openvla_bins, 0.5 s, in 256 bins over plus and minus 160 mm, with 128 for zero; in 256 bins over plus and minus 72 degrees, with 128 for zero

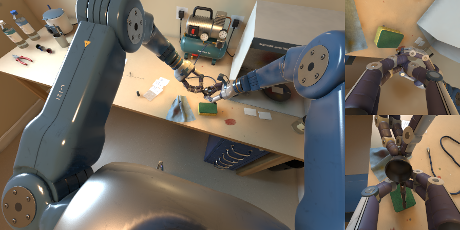R 170 -93 703, -61 15 78, 36 -82 44, 1, tips 0 -9 145, 12 9 145, -12 9 145. L 128 -128 682, 70 57 44, 71 -64 -30, 0, tips 0 7 144, 12 1 143, -12 -8 146. Camera 676, -1 -51 -86

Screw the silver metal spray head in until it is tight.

128 128 128 128 128 128 0 128 128 128 128 128 128 128 128 128 129 127 128 145 143 139 0 128 125 126 128 130 127 128 130 126
